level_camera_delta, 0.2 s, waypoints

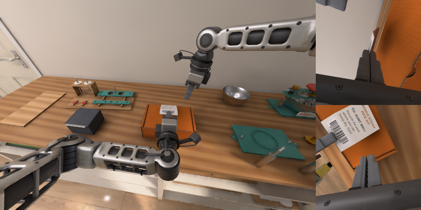R 123 284 373, -14 99 1, 38 4 93, 2. L 45 343 319, 10 17 98, -2 99 -17, 0. Base. Head 0 42. Camera 485, 0 67 74, 100 0 0

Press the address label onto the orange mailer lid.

R468535518494551494504 L503525498500499500500 B500500500
